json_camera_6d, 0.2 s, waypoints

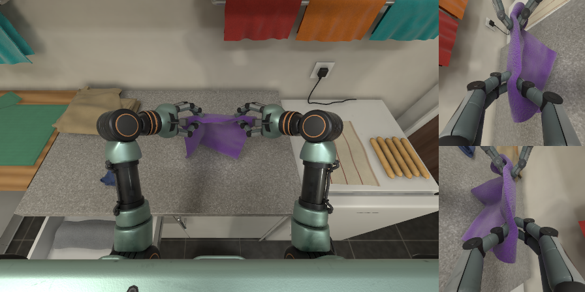R 68 -85 599, -65 -18 74, 0 -97 -24, 4, tips 0 -11 146, 12 9 148, -12 11 147. L -68 -86 598, 62 -18 76, -1 97 24, 6, tips 0 13 145, 12 -8 148, -12 -11 147. Base. Head 0 56. Camera 829, 0 -56 -83
{"right": {"position": [0.068, -0.085, 0.599], "rotation": [-0.761, 0.157, -0.629, -0.001, -0.971, -0.241], "gripper": 0.004, "thumb": [0.000, -0.011, 0.146], "index": [0.012, 0.009, 0.148], "middle": [-0.012, 0.011, 0.147]}, "left": {"position": [-0.068, -0.086, 0.598], "rotation": [0.785, 0.157, -0.600, -0.010, 0.970, 0.242], "gripper": 0.006, "thumb": [0.000, 0.013, 0.145], "index": [0.012, -0.008, 0.148], "middle": [-0.012, -0.011, 0.147]}, "base": [0.000, 0.000, 0.000], "head": [0.000, 0.980]}

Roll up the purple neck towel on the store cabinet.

{"right": {"position": [0.068, -0.084, 0.580], "rotation": [-0.753, 0.208, -0.624, 0.000, -0.949, -0.315], "gripper": 0.000, "thumb": [0.000, 0.001, 0.141], "index": [0.012, -0.002, 0.143], "middle": [-0.012, 0.001, 0.143]}, "left": {"position": [-0.069, -0.085, 0.579], "rotation": [0.777, 0.206, -0.595, -0.009, 0.949, 0.316], "gripper": 0.000, "thumb": [0.000, 0.002, 0.141], "index": [0.012, 0.004, 0.143], "middle": [-0.012, -0.002, 0.144]}, "base": [0.000, 0.000, 0.000], "head": [0.000, 0.979]}
